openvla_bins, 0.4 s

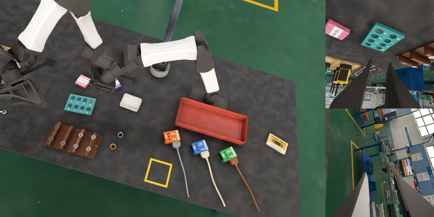R -404 -20 672, 53 82 -21, 12 -31 -94, 40. L -257 -78 856, -74 38 55, 16 90 -40, 27. Camera 893, 15 -41 -90

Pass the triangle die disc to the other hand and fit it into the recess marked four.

128 128 128 128 128 128 136 161 123 125 128 131 127 91
